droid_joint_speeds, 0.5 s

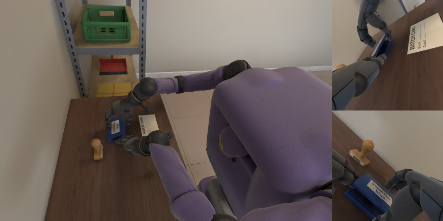R joints 50 44 -33 116 31 -86 41, 574 -270 36, 13 -2 -99, 99 -1 13, 61, tips 17 3 106, 26 80 106, 7 80 106. L joints 95 3 -97 85 -122 52 -134, 522 -127 -6, 2 -2 -100, -67 74 -3, 27, tips 51 -88 63, 26 -131 83, 7 -131 83. Torso joints 253. Camera 563 302 607, -23 -71 -66, -97 23 9

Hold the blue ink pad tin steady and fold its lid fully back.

[-0.50, 0.13, 0.09, 0.33, -0.76, 0.61, 0.30, 0.46, -0.001, 0.010, 0.000, 0.000, -0.014, 0.000, 0.000, -0.016, 0.000, 0.00, 0.00, 0.00, 0.00, 0.00, 0.00, 0.00, 0.71, 0.000, 0.000, 0.000, 0.000, 0.004, 0.004, 0.000, 0.000, 0.000, 0.000]
